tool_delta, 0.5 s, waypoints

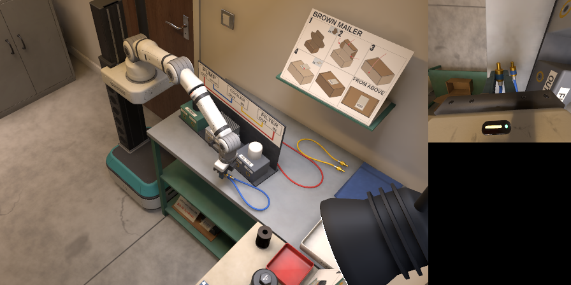R 70 1315 986, -7 100 6, 59 0 81, 16. Base. Camera 1374, 2 75 67, 100 -2 0

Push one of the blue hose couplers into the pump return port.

R611520467490514565484 B500500500
